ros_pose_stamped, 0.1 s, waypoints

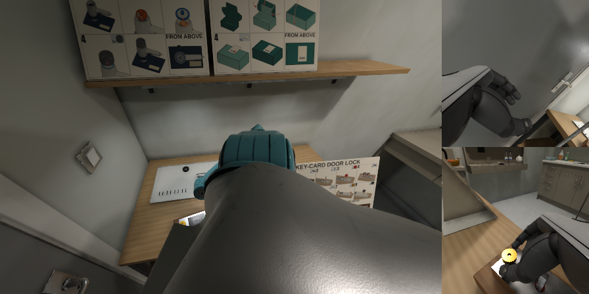R 39 -442 909, -34 -51 -79, -83 56 0, 21, tips 15 22 125, 15 73 125, 6 44 74. L 117 267 950, 34 -92 -18, -94 -35 -1, 38, tips 15 -20 124, 21 -74 125, 4 -74 125. Base. Head -76 40. Camera 43 -82 1557, 19 -74 -65, -97 -25 0
right_pose: {position: {x: 0.0390, y: -0.4417, z: 0.9089}, orientation: {x: 0.443, y: -0.836, z: 0.152, w: 0.286}}
right_gripper: {position: 0.0215}
right_thumb: {thumb_x: 0.0151, thumb_y: 0.0216, thumb_z: 0.1245}
right_index: {index_x: 0.0149, index_y: 0.0725, index_z: 0.1252}
right_middle: {middle_x: 0.0061, middle_y: 0.0437, middle_z: 0.0745}
left_pose: {position: {x: 0.1171, y: 0.2672, z: 0.9500}, orientation: {x: 0.628, y: -0.440, z: 0.528, w: 0.365}}
left_gripper: {position: 0.0384}
left_thumb: {thumb_x: 0.0155, thumb_y: -0.0202, thumb_z: 0.1240}
left_index: {index_x: 0.0207, index_y: -0.0735, index_z: 0.1252}
left_middle: {middle_x: 0.0040, middle_y: -0.0735, middle_z: 0.1252}
base: {forward: 0.0000, left: 0.0000, turn_left: 0.000}
head: {pan: -1.321, tilt: 0.707}

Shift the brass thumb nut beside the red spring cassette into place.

right_pose: {position: {x: 0.0392, y: -0.4418, z: 0.9090}, orientation: {x: 0.439, y: -0.838, z: 0.155, w: 0.286}}
right_gripper: {position: 0.0074}
right_thumb: {thumb_x: 0.0152, thumb_y: 0.0304, thumb_z: 0.1245}
right_index: {index_x: 0.0151, index_y: 0.0627, index_z: 0.1253}
right_middle: {middle_x: 0.0057, middle_y: 0.0439, middle_z: 0.0741}
left_pose: {position: {x: 0.1171, y: 0.2671, z: 0.9500}, orientation: {x: 0.629, y: -0.440, z: 0.526, w: 0.365}}
left_gripper: {position: 0.0386}
left_thumb: {thumb_x: 0.0155, thumb_y: -0.0195, thumb_z: 0.1242}
left_index: {index_x: 0.0207, index_y: -0.0737, index_z: 0.1253}
left_middle: {middle_x: 0.0039, middle_y: -0.0738, middle_z: 0.1252}
head: {pan: -1.312, tilt: 0.707}
